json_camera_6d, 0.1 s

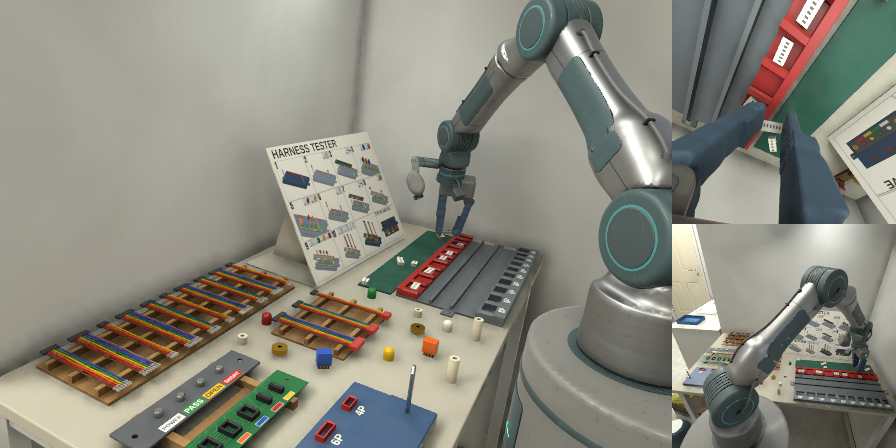R 272 14 1348, -5 89 46, -97 -15 18, 24. Base. Camera 466, 8 -95 -31
{"arm": {"position": [0.272, 0.014, 1.348], "rotation": [-0.226, 0.439, -0.869, -0.973, -0.150, 0.177], "gripper": 0.024}, "base": [0.000, 0.000, 0.000]}

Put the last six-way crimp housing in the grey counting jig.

{"arm": {"position": [0.277, 0.016, 1.343], "rotation": [-0.630, 0.303, -0.715, -0.764, -0.405, 0.502], "gripper": 0.018}, "base": [0.000, 0.000, 0.000]}
